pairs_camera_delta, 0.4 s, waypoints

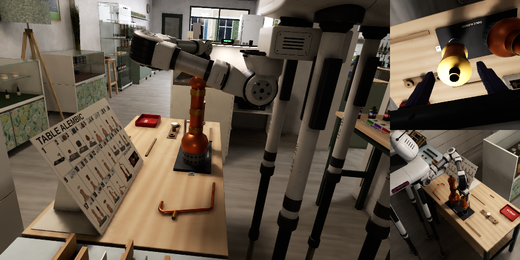R 19 -138 1141, -6 93 35, -7 35 -94, 76. Base. Camera 511, 6 -93 -35

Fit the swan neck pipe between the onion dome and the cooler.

position x=-15 y=-69 z=-47 rotation rx=+0.1 ry=-8.5 rz=-2.1 grip=-40 | base forward=+0 left=+0 turn_left=+0.0
